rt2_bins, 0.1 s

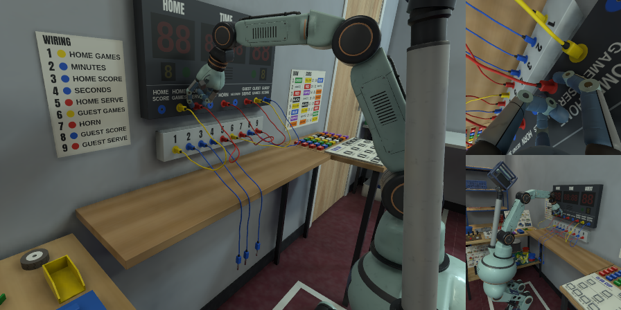R 598 107 1133, 49 -1 -87, 87 0 49, 39, tips 0 28 101, 25 12 147, -24 11 146. Base. Camera -92 719 1262, 62 -72 -32, -74 -67 5

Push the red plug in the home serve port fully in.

0 124 128 128 128 128 128 185 128 128 128 128 128 128 128 128 128 128 128 128
